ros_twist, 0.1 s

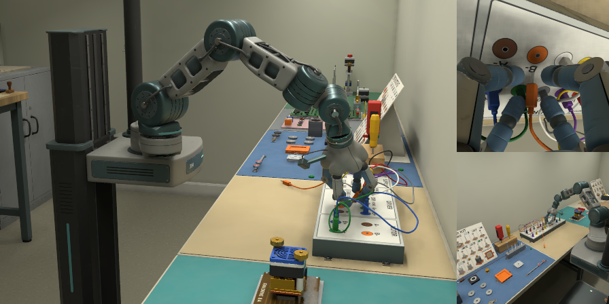R 623 -160 77, 20 37 -91, 36 84 42, 33, tips 0 -26 157, 26 0 157, 0 26 157, -25 0 157. Base. Camera 617 -1551 525, -21 95 -24, 98 22 1

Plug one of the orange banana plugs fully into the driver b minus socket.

twist: {linear: {x: 0.000, y: 0.000, z: 0.000}, angular: {x: 0.00, y: 0.00, z: 0.00}}
gripper: {position: 0.027}
thumb: {thumb_x: 0.000, thumb_y: 0.050, thumb_z: 0.000}
index: {index_x: -0.047, index_y: 0.000, index_z: -0.001}
middle: {middle_x: 0.000, middle_y: -0.051, middle_z: 0.000}
ring: {ring_x: 0.045, ring_y: 0.000, ring_z: -0.002}
cmd_vel: {linear: {x: 0.000, y: 0.000}, angular: {z: 0.00}}
